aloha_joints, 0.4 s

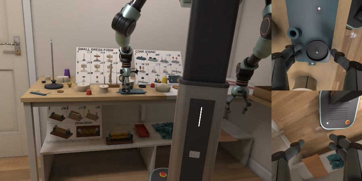R joints -43 2 98 2 -54 -90, 111 -246 767, 0 0 -100, 0 100 0, 59, tips 0 -39 145, 12 38 146, -12 38 146. L joints -21 29 83 32 -62 17, 266 420 791, 1 -3 -100, -93 -36 0, 70, tips 0 43 146, 12 -43 147, -12 -45 147. Torso joints 914. Base. Camera -1032 174 1151, 95 13 -27, 15 -99 6
[-0.372, 0.509, 1.455, 0.565, -1.089, 0.294, 0.55, 0.000, 0.043, 0.146, 0.012, -0.043, 0.147, -0.012, -0.045, 0.147, -0.753, 0.028, 1.702, 0.027, -0.950, -1.567, 0.47, 0.000, -0.039, 0.145, 0.012, 0.038, 0.146, -0.012, 0.038, 0.146, 0.914, 0.000, 0.000, 0.000]

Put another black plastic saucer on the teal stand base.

[-0.411, 0.557, 1.550, 0.594, -1.134, 0.327, 0.60, 0.000, 0.047, 0.146, 0.012, -0.046, 0.147, -0.012, -0.046, 0.147, -0.754, 0.028, 1.703, 0.027, -0.950, -1.567, 0.47, 0.000, -0.039, 0.145, 0.012, 0.038, 0.146, -0.012, 0.038, 0.146, 0.914, 0.000, 0.000, 0.000]
